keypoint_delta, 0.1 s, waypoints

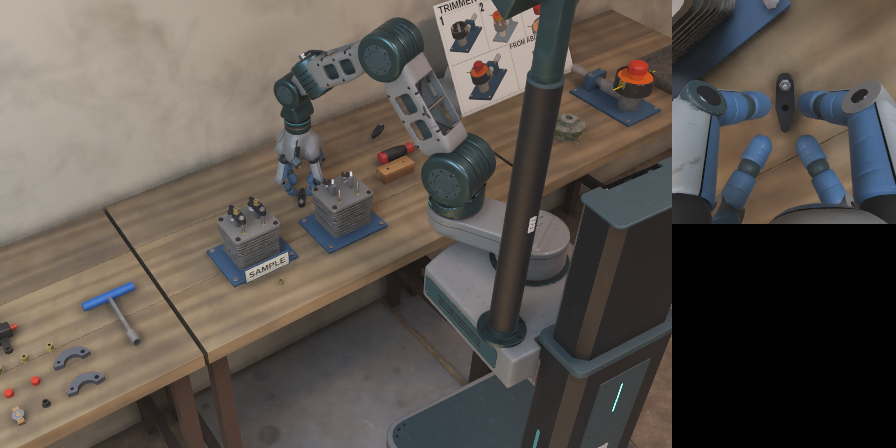R -104 1156 1462, 0 100 0, -70 0 72, 38, tips 0 -28 157, 29 0 158, 0 28 158, -29 0 158. Base. Camera 2018, -1 66 75, 100 2 0

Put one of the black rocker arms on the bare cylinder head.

R499499493497500502504501496t500501500i500500500m500500500r500500500 B500500500
